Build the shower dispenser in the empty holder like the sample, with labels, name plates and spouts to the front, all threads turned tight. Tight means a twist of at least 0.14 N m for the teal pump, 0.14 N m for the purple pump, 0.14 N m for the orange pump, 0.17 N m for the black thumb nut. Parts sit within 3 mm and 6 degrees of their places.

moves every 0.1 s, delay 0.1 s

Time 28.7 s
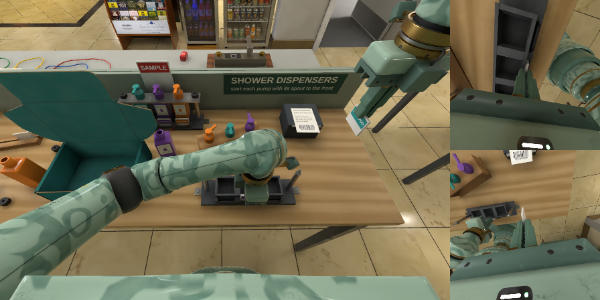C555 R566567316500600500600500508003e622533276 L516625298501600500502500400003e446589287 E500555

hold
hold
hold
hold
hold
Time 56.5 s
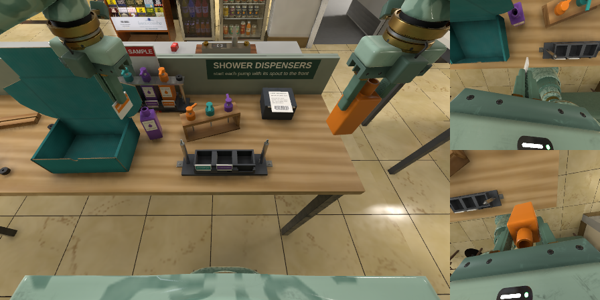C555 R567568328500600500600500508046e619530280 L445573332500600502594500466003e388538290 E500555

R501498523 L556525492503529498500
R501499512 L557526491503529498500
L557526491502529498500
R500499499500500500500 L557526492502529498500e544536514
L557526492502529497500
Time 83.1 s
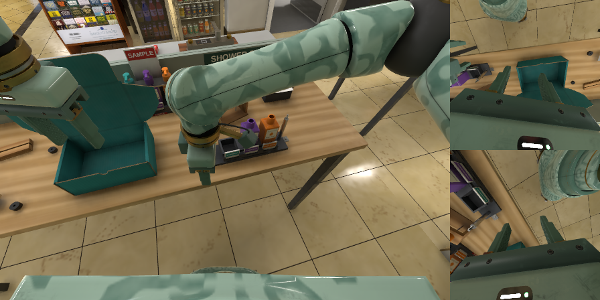C555 R488600304500600500499500400061e556525306 L436565299500600500400500509058e370529272 E500555

B488550465
B488551465
B488551465
B488551464
R500500500 B488551464
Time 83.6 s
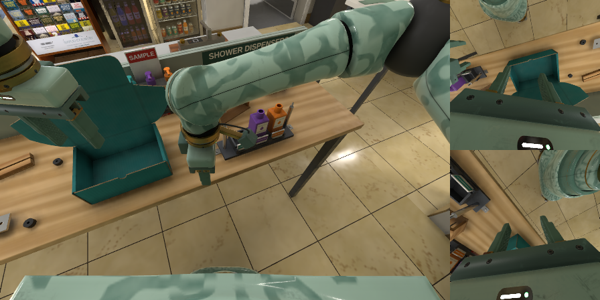C555 R488600304500600500499500400061e557525306 L436565299500600500400500509058e370529272 E500555

B488551464
B488550465
B488549465
B488549466
B489548466
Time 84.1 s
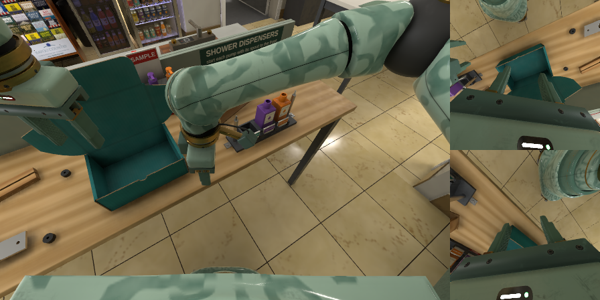C555 R488600304500600500499500400061e556525306 L436565299500600500400500509058e370529272 E500555

B489546467
B489545468
B490543470
B490541471
B490539473
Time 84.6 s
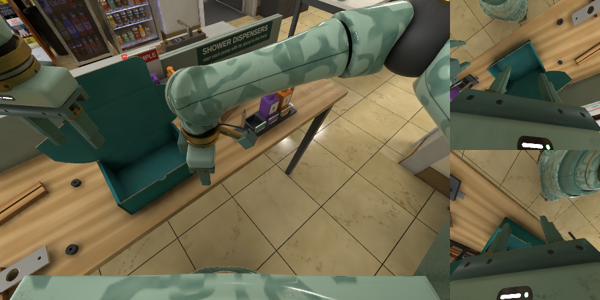C555 R488600304500600500499500400061e557525307 L436565299500600500400500509058e370529272 E500555

B491537474
B492535475
B492532477
B492530479
B493527481
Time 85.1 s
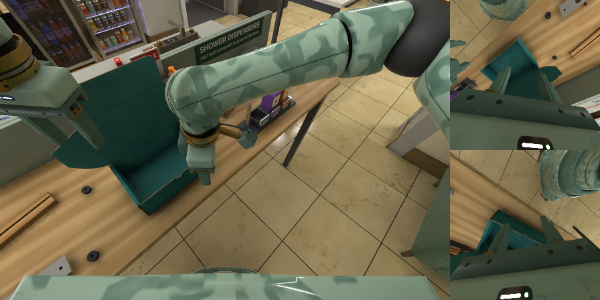C555 R488600304500600500499500400061e557525307 L436565299500600500400500509058e371529271 E500555

B494524483
B495521486
B496518488
B496514489
B497511491
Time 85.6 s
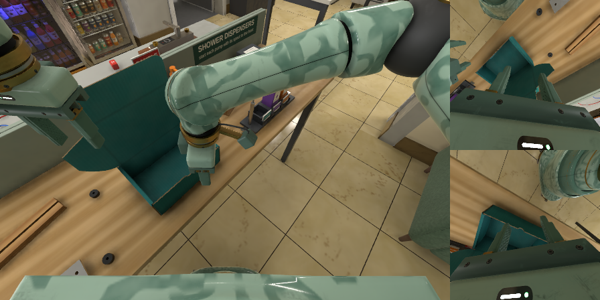C555 R488600304500600500499500400061e558525307 L436565299500600500400500509058e371529271 E500555

B498508494
B499505497
hold
hold
L499499500500501500517
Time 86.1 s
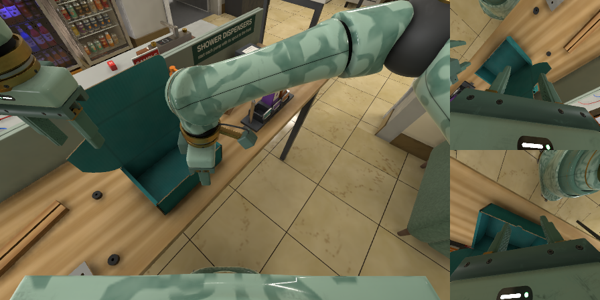C555 R488600304500600500499500400061e558525308 L436565299500600500400500509058e372529271 E500555

L489500501500505500500
L477501502500511500500
L464502504500519500500
L454502508500525500500
L450505516500529500500
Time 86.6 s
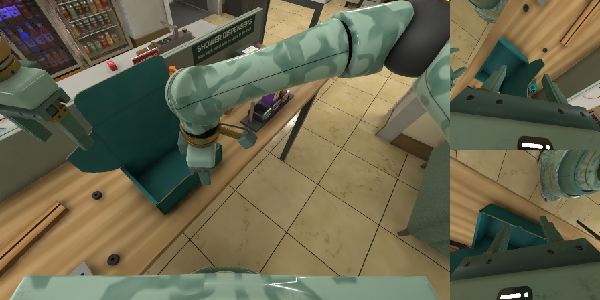C555 R488600304500600500499500400061e558525308 L424566301500600500405500530075e366533260 E500555

L451507524500530501500
L461508527500526501500
L473507526500520501500
L485506521500514501500
L492505516501510501500
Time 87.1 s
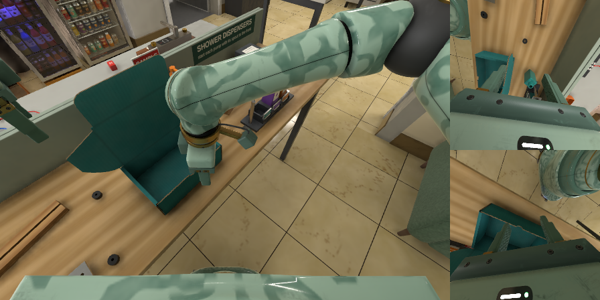C555 R488600304500600500499500400061e558525308 L404569313500600499427501569075e364537257 E500555

L493506518501510501500
L492509524501512500500
L495516530501515500500
L500521533500516500500
L507524531500515500500
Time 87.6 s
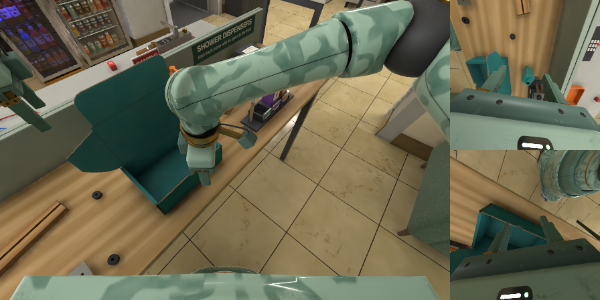C555 R488600304500600500499500400061e558525308 L400576326500600500445500584075e369542266 E500555

L513525527501513500500e516523523
L518527523501510501500
L520527521501508501500
L521527520501508500500
L522526518501507500500
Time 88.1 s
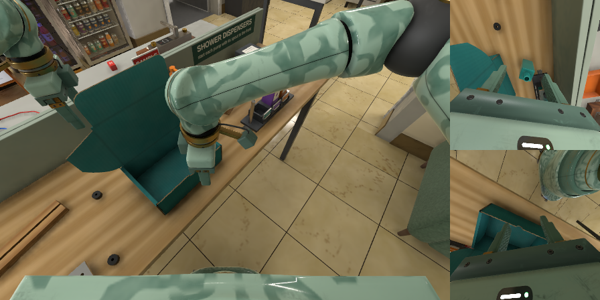C555 R488600304500600500499500400061e558525308 L408590339500600499464500593075e378553277 E500555

L519522516501506500500
L515517512501505500500
L508509506
L503503502
hold
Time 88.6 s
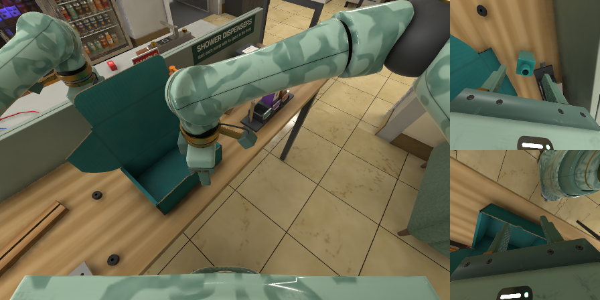C555 R488600304500600500499500400061e558525308 L415599345500600500472500596075e383559281 E500555

hold
hold
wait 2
L504511502500498500500
L507523504500496500500
L506531503
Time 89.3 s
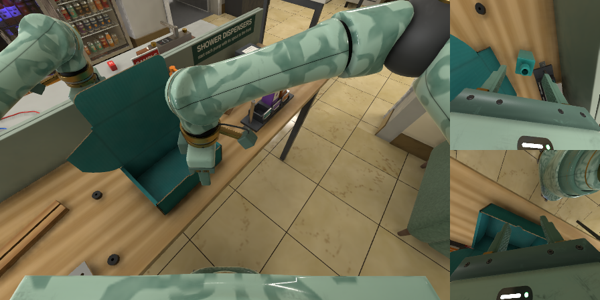C555 R488600304500600500499500400061e558525308 L416602346500600500470500595075e385561282 E500555

L503532501500498500500
L501527499
L500519499
L500509500
hold
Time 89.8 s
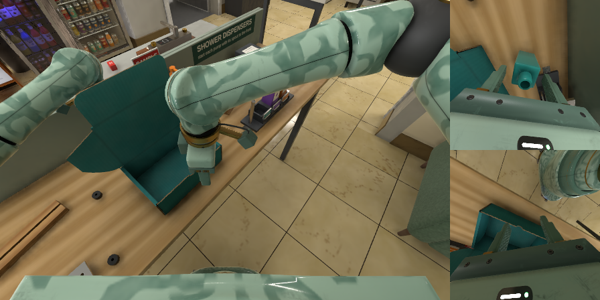C555 R488600304500600500499500400061e558525308 L417616347500600500467500595075e387568281 E500555

hold
L500499499500500500460
L500500499500500500460
L500500499500500500460
L500500499500500500490
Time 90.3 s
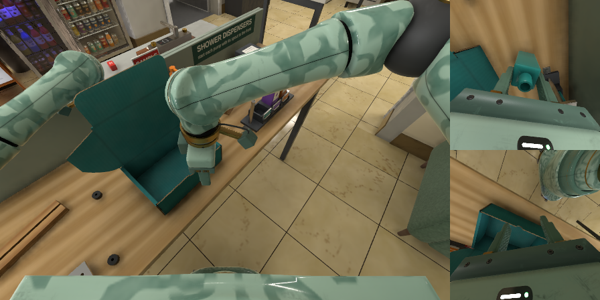C555 R488600304500600500499500400061e558525308 L417616347500600500468500595047e387568281 E500555

L500500500500500500490
L500500500500500500490
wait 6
L500488499
L498475498
L494463494
L488456488e485480494
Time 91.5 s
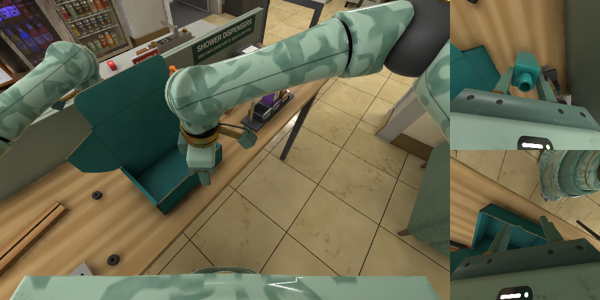C555 R488600304500600500499500400061e558525307 L416607345500600500468500595047e385563281 E500555

L484452485e482476491
L482451485
L482451485
L483451484
L483451483
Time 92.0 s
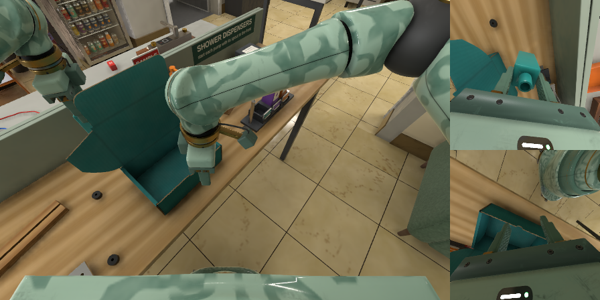C555 R488600304500600500499500400061e558525308 L407582338500600500468500595047e375548275 E500555

L482451484e486465485
L482451484e488461484
L483453485e491463485
L487462488e494469487
L490473491e496479490
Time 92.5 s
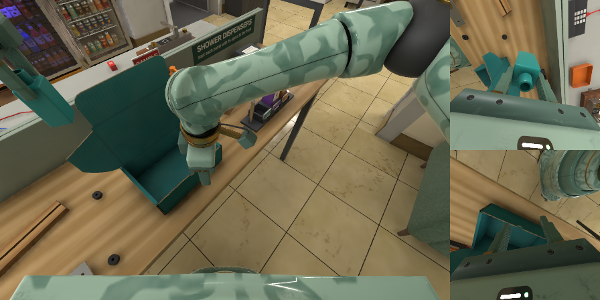C555 R488600304500600500499500400061e558525308 L398559330500600500468500595047e370530268 E500555

L495485495e498489494
L498494498
L500498500
hold
hold
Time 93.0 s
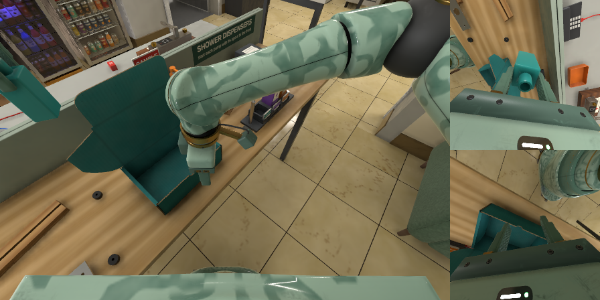C555 R488600304500600500499500400061e558526308 L397555329500600500467500595047e370527267 E500555

hold
B500501502
B498504510
B496508521
B494511532
B492515542
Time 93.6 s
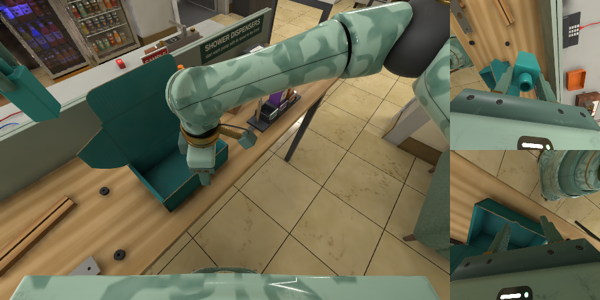C555 R488600304500600500499500400061e558526308 L397555329500600500468500595047e369527267 E500555

B490518551
B489521559
B488523566
B486525572
B485527576
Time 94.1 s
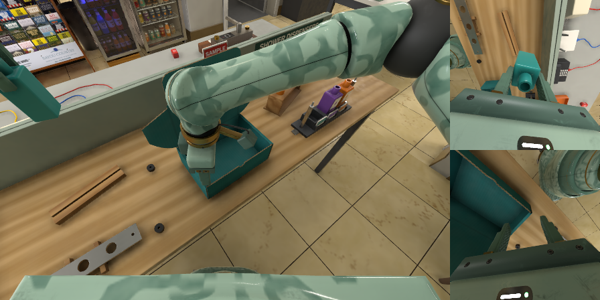C555 R488600304500600500499500400061e558525307 L397555329500600500467500595047e370527267 E500555

B484528579
B484528580
B484527579
B485527577
B486526574
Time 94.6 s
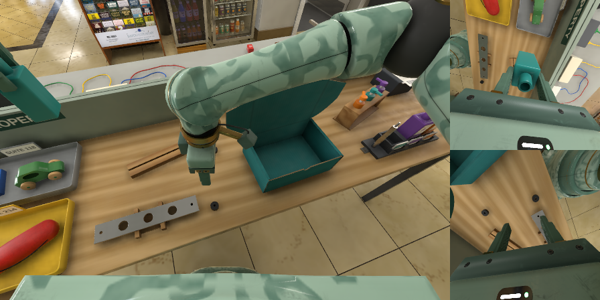C555 R488600304500600500499500400061e558526308 L397555329500600500468500595047e370528267 E500555

B487524569
B488521562
B490519554
B492516545
B493513535
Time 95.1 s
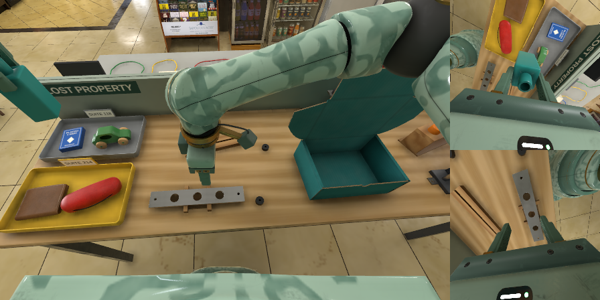C555 R488600304500600500499500400061e558526308 L397555329500600500468500595047e370528267 E500555

B495509525
B498505514
hold
hold
hold
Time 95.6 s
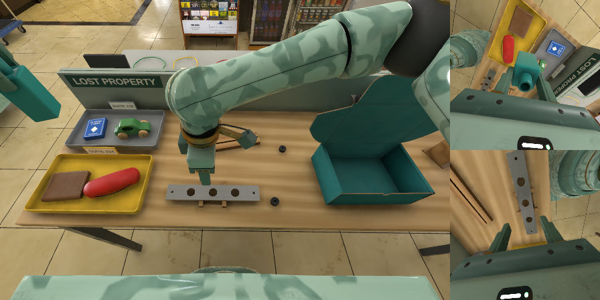C555 R488600304500600500499500400061e558525307 L397555329500600500468500595047e370527267 E500555

hold
hold
hold
hold
R500508500500500500511
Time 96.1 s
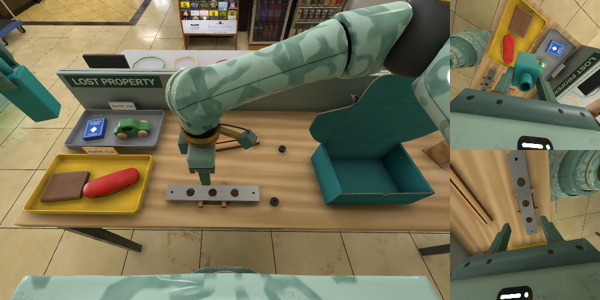C555 R488600304500600500499500400061e558526308 L397555329500600500468500595047e370528267 E500555

R499517500
R499525499
R499528500
R500525500
R500518499
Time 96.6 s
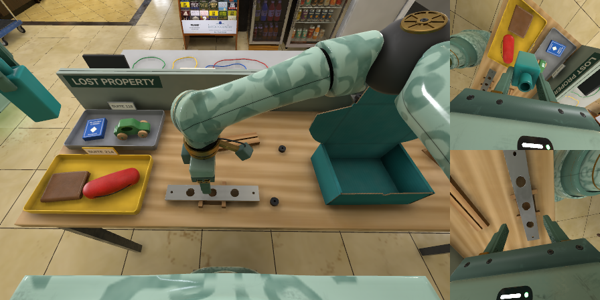C555 R488613304500600500500500400072e556534308 L397555329500600500468500595047e370527267 E500555

R500509499
R500503500
hold
R500499499500501500500
hold
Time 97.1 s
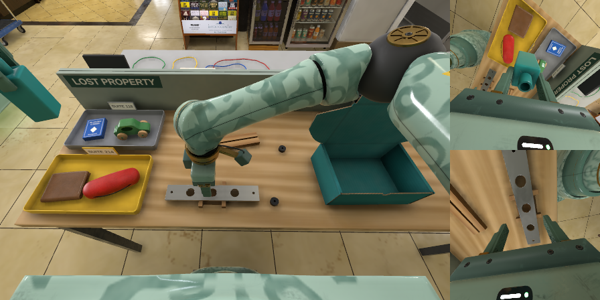C555 R488615304500600500499500400072e556536308 L397555329500600500468500595047e370527267 E500555

hold
hold
R502509499
R504519498
R506525496
R506527496501501500500
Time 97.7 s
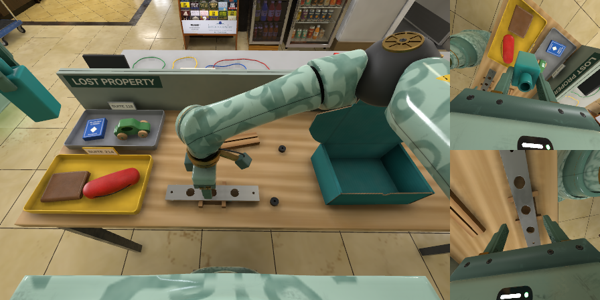C555 R489621304500600500499500400072e556541308 L397555329500600500468500595047e370528267 E500555

R504527497
R502525498
R501519499500500501500
R501513499
R501506500
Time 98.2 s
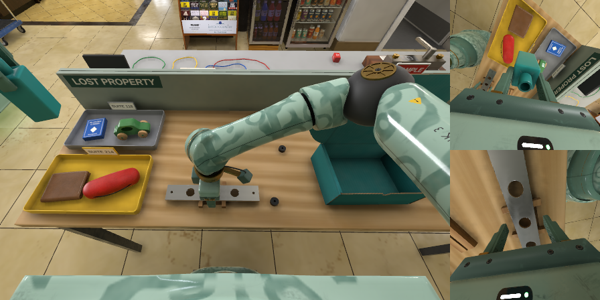C555 R490633303500600500498500400072e556549307 L397555329500600500468500595047e370527267 E500555

R500502499
hold
hold
R500499500500500500460
R500499500500500500460
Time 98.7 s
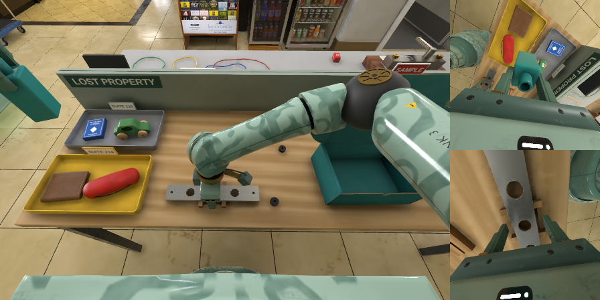C555 R490635303500600500498500400072e556550307 L397555329500600500468500595047e370527267 E500555

R500499500500500500460
R500499499500500500490
R500499499500500500490
R501499500500500500490
R501499500
hold
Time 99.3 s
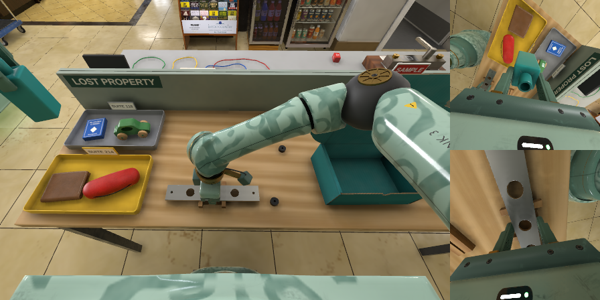C555 R490635303500600500498500400047e556550307 L397555329500600500468500595047e370527267 E500555

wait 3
R500487499
R500474499
R500461499
R500453499
R502448500
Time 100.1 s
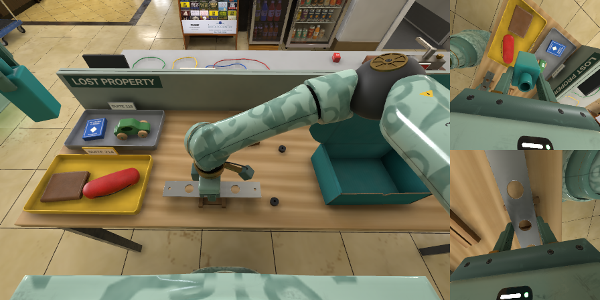C555 R490622303500600500498500400047e558539308 L397555329500600500468500595047e370527267 E500555

R504446501
R509446503
R515447506
R525449512
R533451516
